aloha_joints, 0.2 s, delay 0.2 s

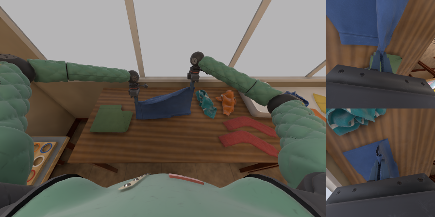R joints 60 41 -65 97 77 -103 -39, 774 -216 228, -18 0 -98, -98 0 18, 6. L joints 87 42 -114 99 98 -74 -36, 706 209 131, -30 0 -95, -95 0 30, 6. Torso joints 841. Base. Head 0 52. Camera 142 0 792, 61 0 -80, 0 -100 0
[1.521, 0.730, -1.991, 1.730, 1.716, -1.288, -0.632, 0.05, 1.055, 0.721, -1.131, 1.699, 1.335, -1.800, -0.682, 0.05, 0.841, 0.000, 0.000, 0.000, 0.000, 0.908]

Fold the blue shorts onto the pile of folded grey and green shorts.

[1.504, 0.684, -1.998, 1.632, 1.752, -1.299, -0.689, 0.04, 1.068, 0.652, -1.152, 1.538, 1.301, -1.779, -0.769, 0.04, 0.841, 0.000, 0.000, 0.000, 0.002, 0.907]
